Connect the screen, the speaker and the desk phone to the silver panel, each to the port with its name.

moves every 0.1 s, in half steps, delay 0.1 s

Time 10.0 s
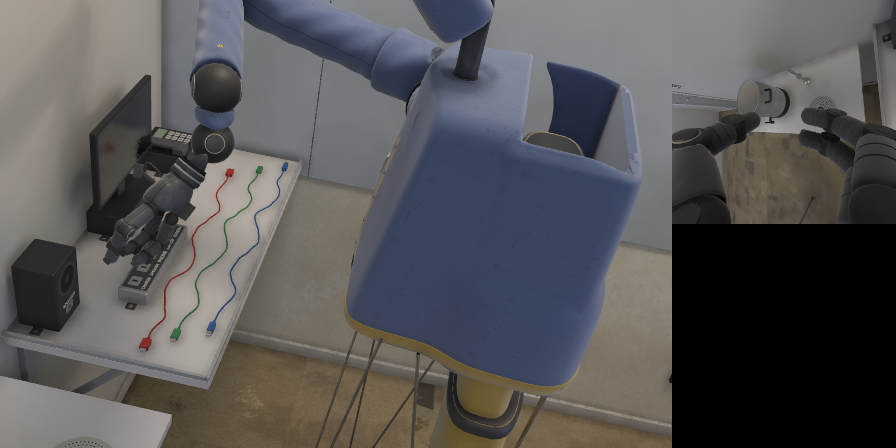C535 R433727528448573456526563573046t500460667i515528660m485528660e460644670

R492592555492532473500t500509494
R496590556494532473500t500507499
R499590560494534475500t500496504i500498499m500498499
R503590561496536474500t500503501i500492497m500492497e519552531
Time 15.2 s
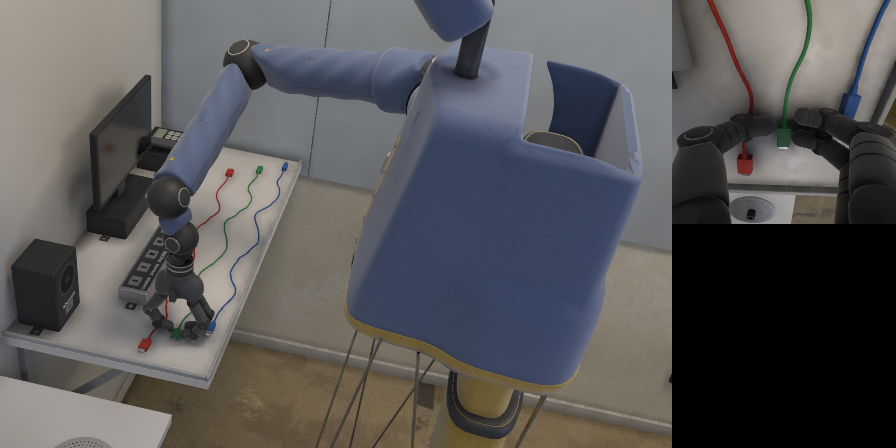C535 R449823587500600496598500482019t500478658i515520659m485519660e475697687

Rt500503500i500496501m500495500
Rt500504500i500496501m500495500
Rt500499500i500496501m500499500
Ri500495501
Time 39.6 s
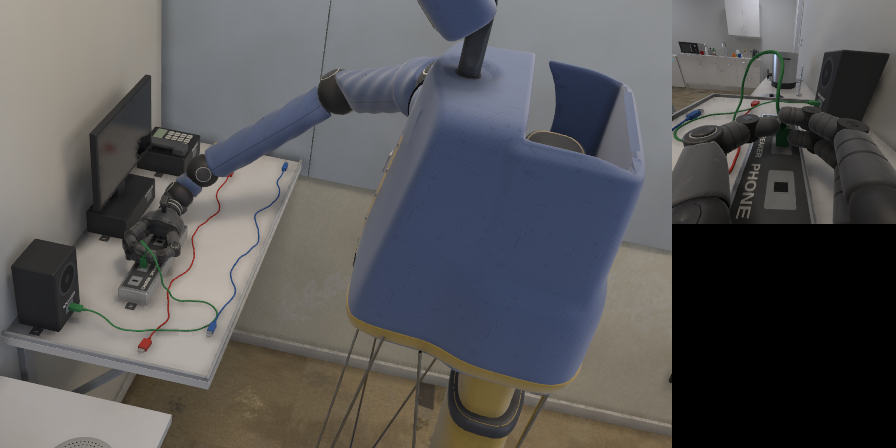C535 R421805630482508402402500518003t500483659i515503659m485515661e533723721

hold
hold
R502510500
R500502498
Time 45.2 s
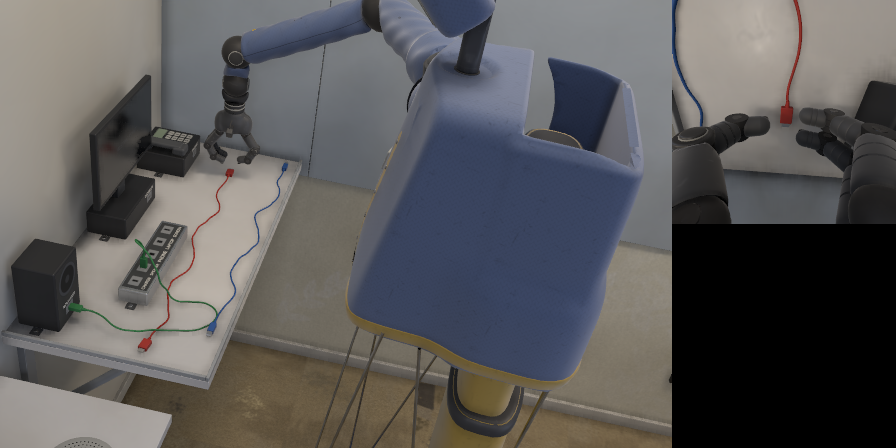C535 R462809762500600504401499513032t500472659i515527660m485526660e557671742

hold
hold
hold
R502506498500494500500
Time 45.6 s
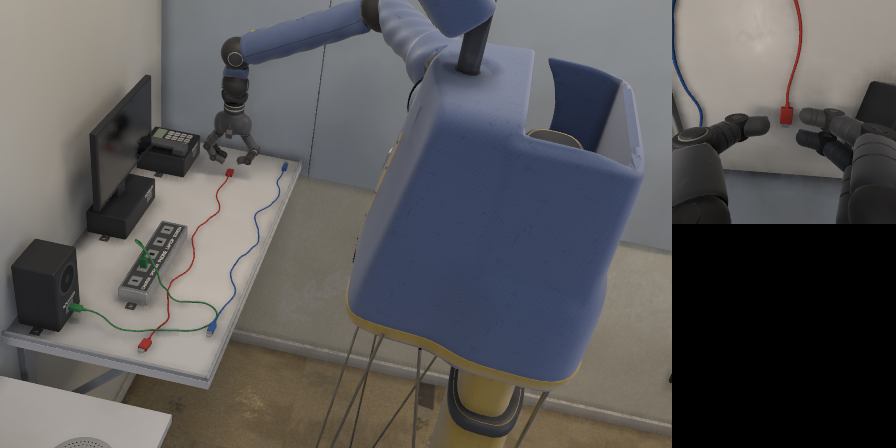C535 R462809761500600505401500513032t500472659i515527660m485526660e556671742

R501516496500486500500
R500526492500478500500
R498532490500472500500
R498532492500472500500
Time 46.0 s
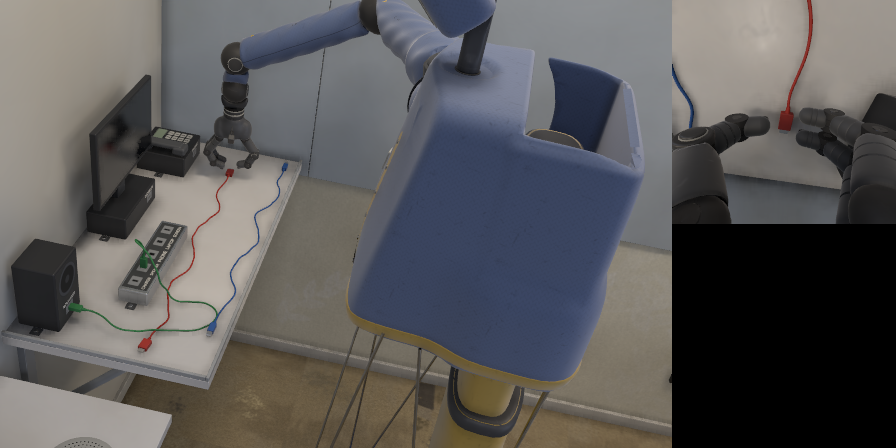C535 R461814761500600504400500501032t500472659i515527660m485526660e555672742

R501530494500478500500
R503528495500486502500
R503526495
R508516498
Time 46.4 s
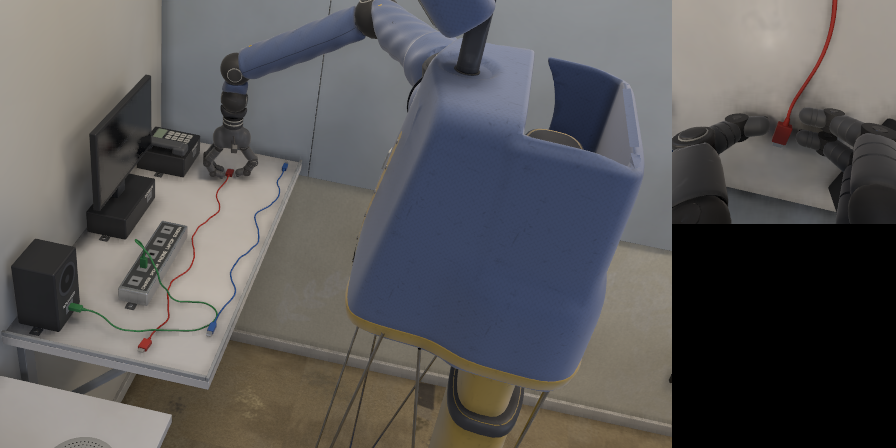C535 R461821760499600504401500487032t500472659i515527660m485526660e552675741

R512506497500500500500
R512502499
R506504499
Ri500500501
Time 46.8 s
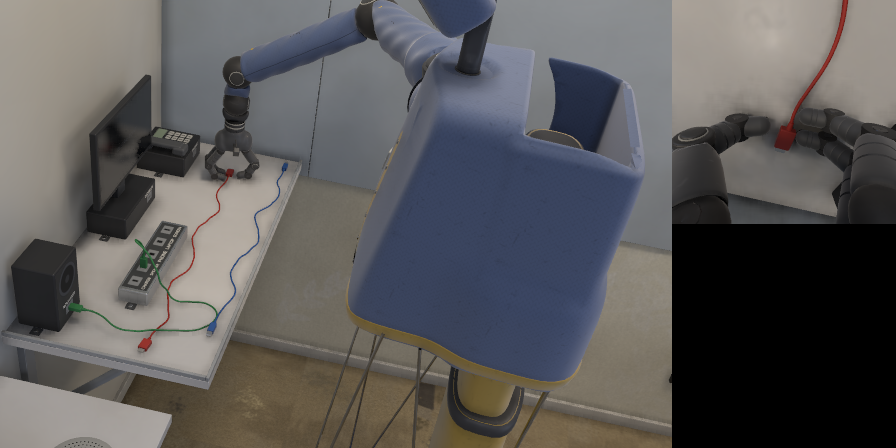C535 R462823760499600504401499487031t500472659i515526659m485526660e553676741

hold
hold
R504502499502504500500
R502502500502508500500m500501500
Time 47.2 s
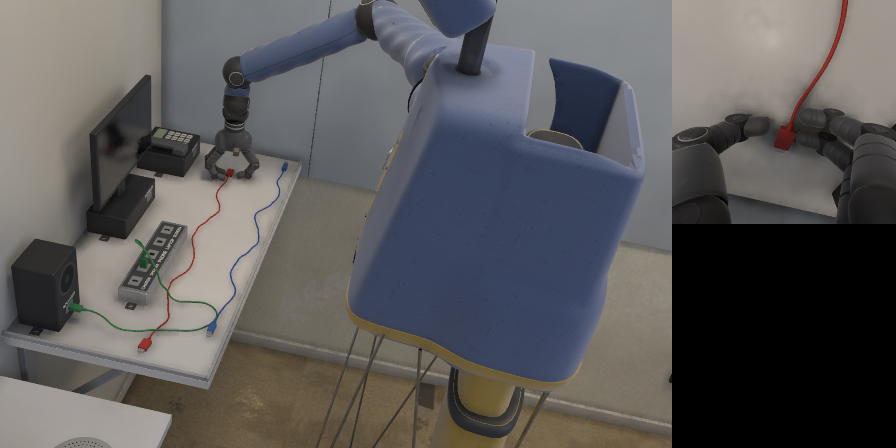C535 R462823760499600504401499488031t500472658i515526659m485526660e553676741

R502502500500510500500
R502502500500512500500i500501502
R500500500500512500500t500500501
R500500498502510500500i500502503e483500496
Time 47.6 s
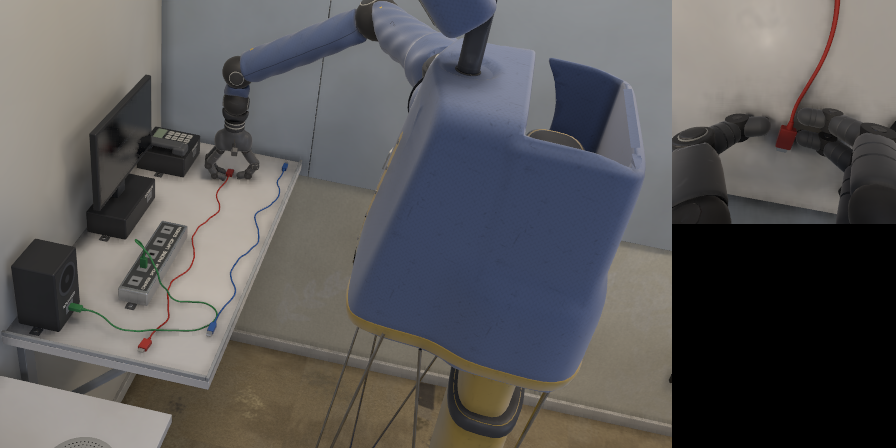C535 R462823760499600504400500495030t500472658i515524659m485526660e553677741

R500500498502510500500i500503503
R498500498500512500500
R500500498500512500500i500504503
R498500498500510500500i500505503
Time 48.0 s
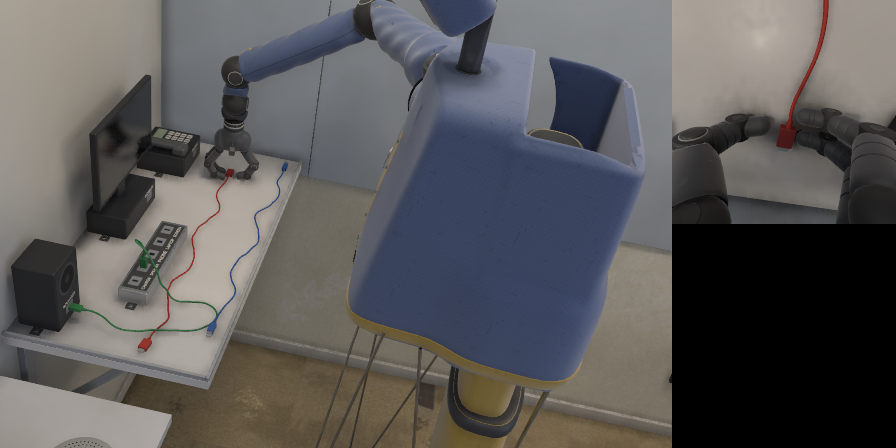C535 R462823761500600504400500503030t500472659i515524659m485527660e552676740

R498500498502510500500
R498500498502510500500i500506503
hold
Ri500507503
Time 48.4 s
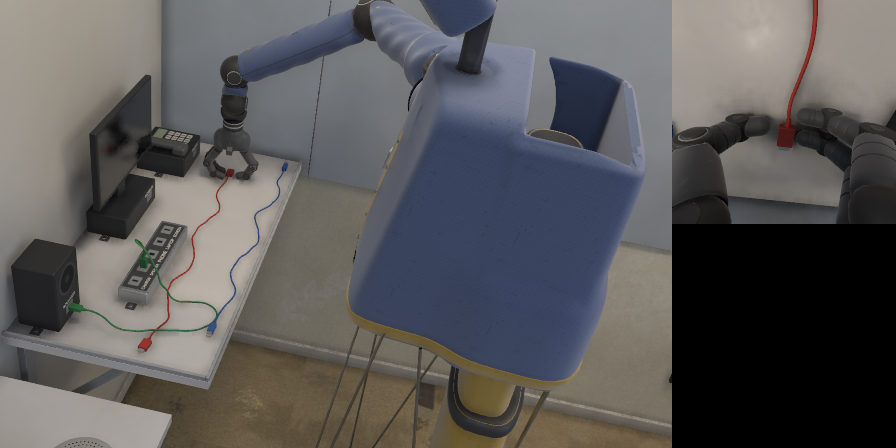C535 R461823761500600504400500508030t500472659i515524659m485527660e551677740

hold
Ri500507503
R499500496500502500500t500504500i500499502m500496500
R499498496500506500500t500505500i500496501m500495500
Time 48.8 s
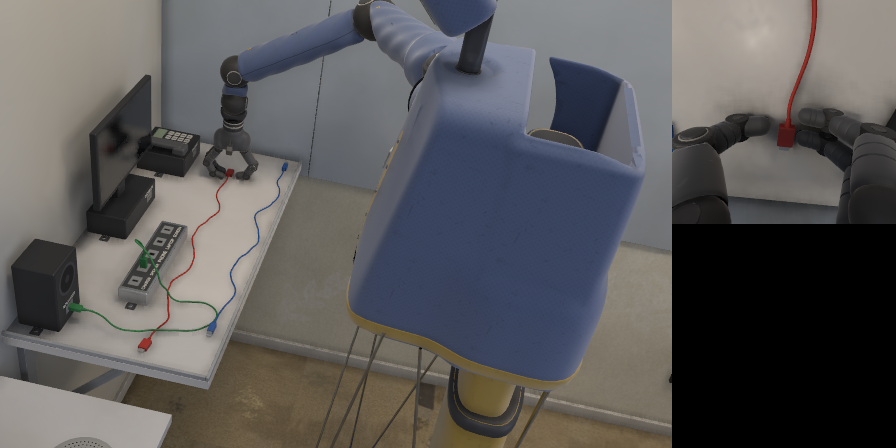C535 R461823761500600504400500508031t500473659i515525659m485527660e551677740

R501498494500510500500m500495500
R501498494502508500500t500503500i500495500m500495500
R503500495t500503500i500495500m500495500
Rm500495500
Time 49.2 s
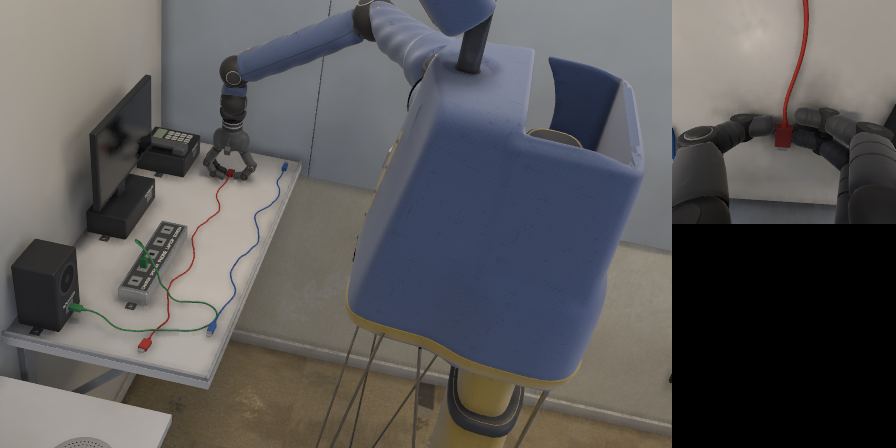C535 R461823761500600504401500513020t500478659i515520659m485521660e551677740

Rt500503500i500496501m500498500
Rt500498500i500496501m500501500
Ri500496501
Ri500496500
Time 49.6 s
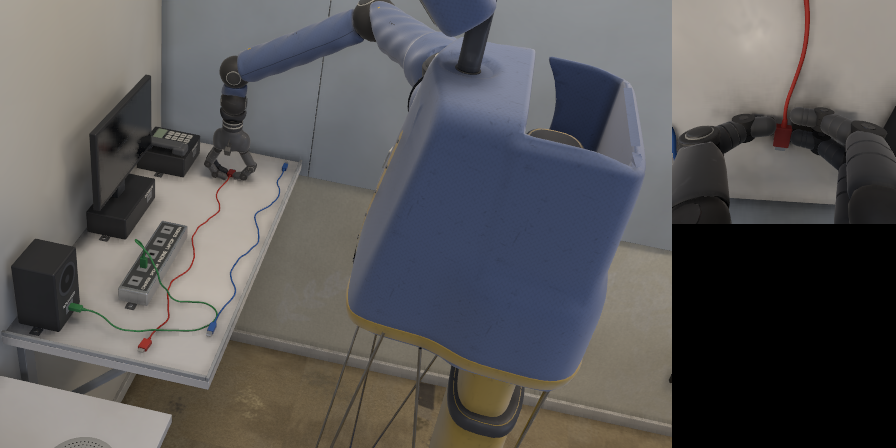C535 R461823761500600504401500513016t500479658i515515659m485519660e551677740

Ri500496501
Ri500496501
Ri500496501
Ri500496501
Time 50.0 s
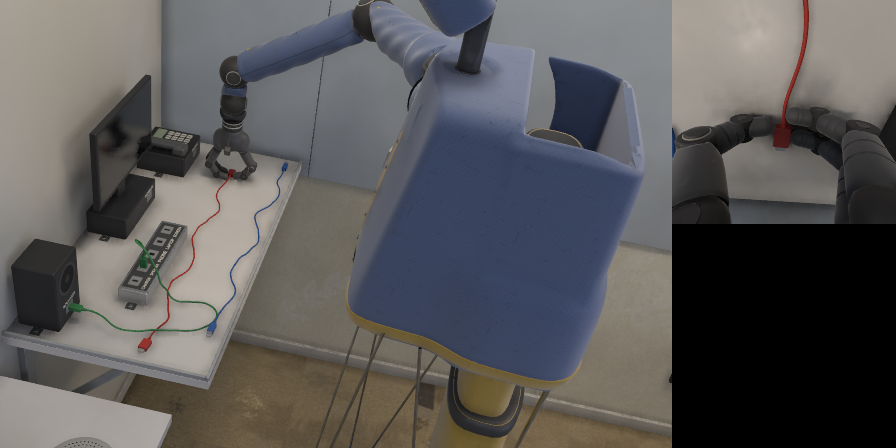C535 R461823761500600504401500513015t500477658i515511659m485520660e551677740

Ri500496501
Ri500496501
Ri500496501
Rt500502500i500501500
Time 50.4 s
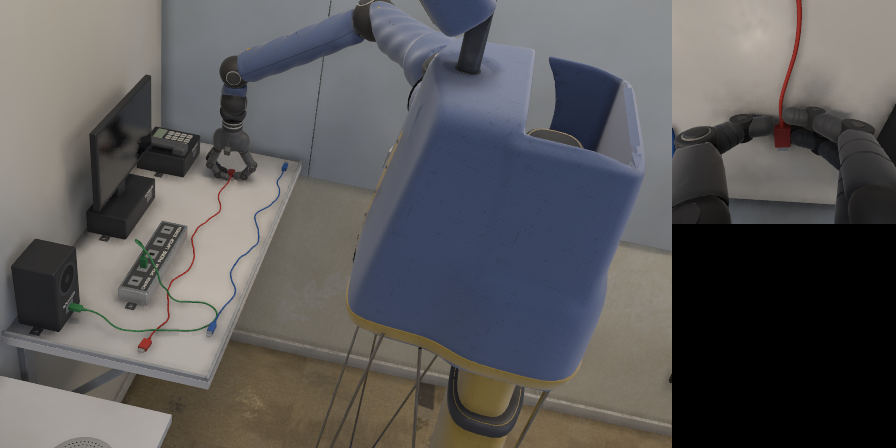C535 R461823761500600504401500513014t500477658i515506660m485520660e551677740

Rt500510496i500495497m500493497
Rt500518491i500489493m500486493
Rt500523487i500484490m500481490
Ri500484490
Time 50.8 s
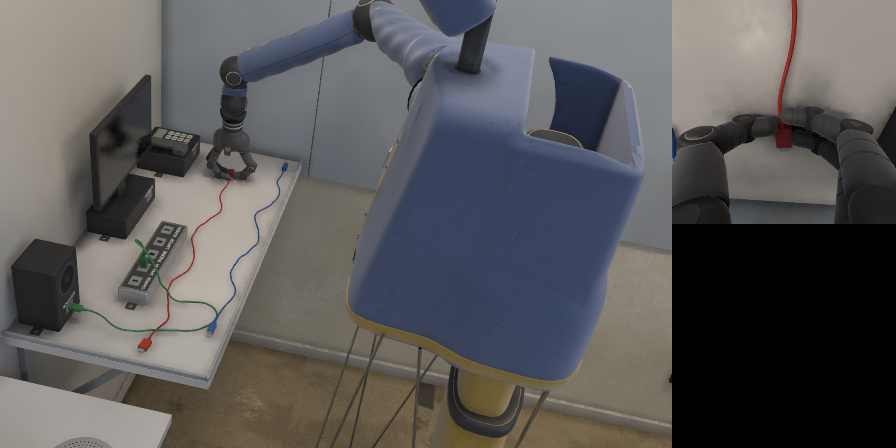C535 R461823761500600504401500513008t500481658i515505658m485519660e551677740

Rm500481490
Rt500521487
Ri500484491
hold
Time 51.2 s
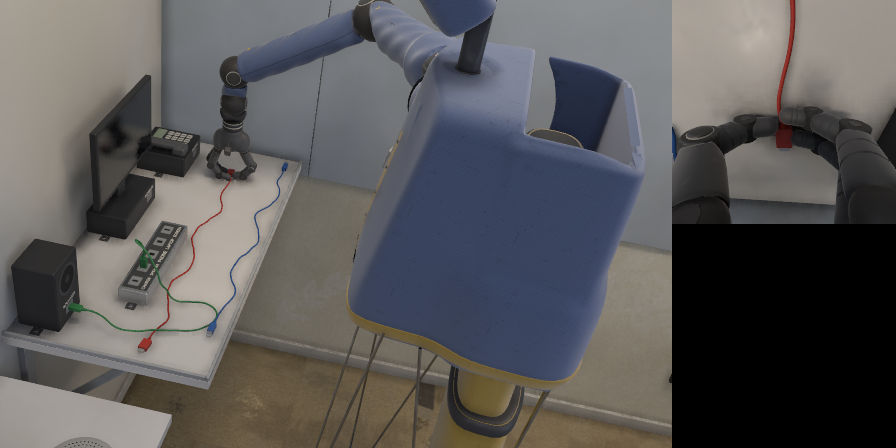C535 R461823761500600505401500513008t500481658i515504658m485519660e551677740

hold
R501494496
R501488496
R502478498t500521487i500485491m500481491
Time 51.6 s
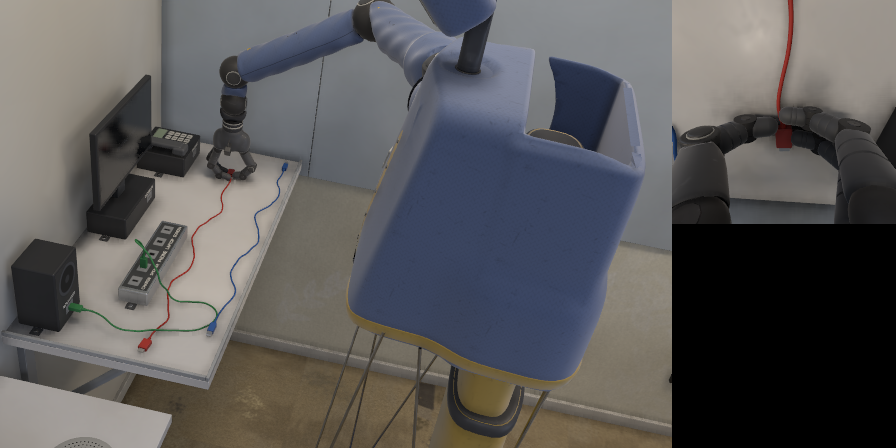C535 R461822760500600504401500513007t500481658i515503659m485519660e551677740

R502468498t500518490i500488493m500483493
R502460498t500517490i500489493m500484493
R502456498t500517490
R502470498i500488493
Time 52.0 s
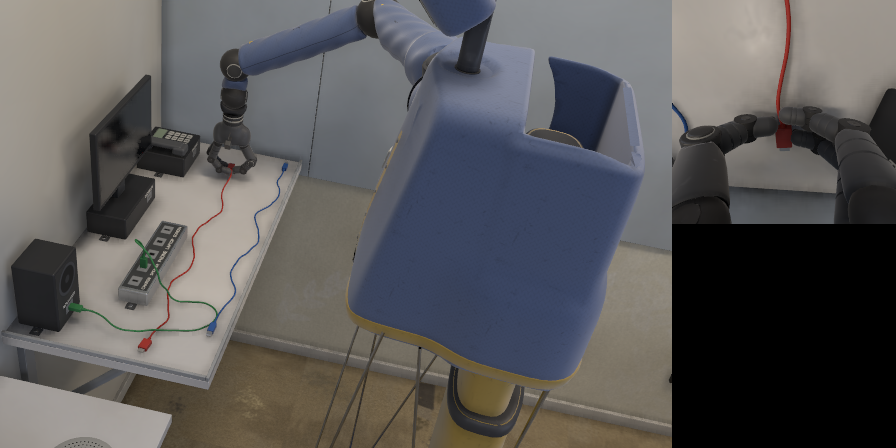C535 R461815760500600505401500513007t500481659i515503659m485519661e554674741

hold
hold
hold
hold
